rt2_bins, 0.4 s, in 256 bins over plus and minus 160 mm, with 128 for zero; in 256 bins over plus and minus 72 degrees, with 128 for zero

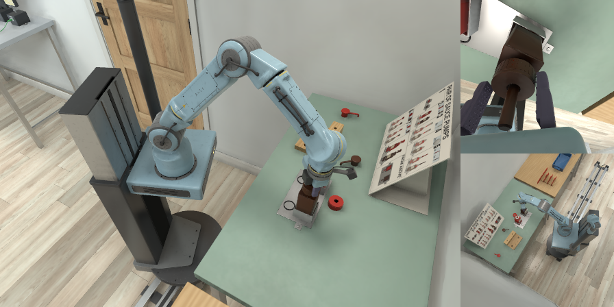R 567 -175 158, 0 0 -100, 32 -95 0, 60. Base. Camera 434 -776 925, -14 68 -72, 99 15 -4

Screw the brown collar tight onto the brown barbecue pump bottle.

0 140 140 128 128 128 211 42 128 128 128
